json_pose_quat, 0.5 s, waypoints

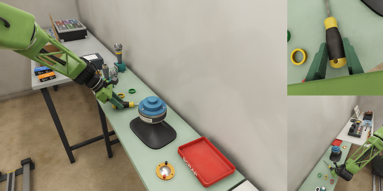R 1080 81 12, 30 -54 -79, -87 -48 0, 33. Base. Camera 504 -286 530, 75 33 -57, 39 -92 -2
{"arm": {"position": [1.080, 0.081, 0.012], "rotation": [0.164, 0.814, -0.480, 0.281], "gripper": 0.033}, "base": [0.000, 0.000, 0.000]}

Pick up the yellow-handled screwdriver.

{"arm": {"position": [1.080, 0.080, 0.022], "rotation": [0.160, 0.821, -0.470, 0.282], "gripper": 0.000}}
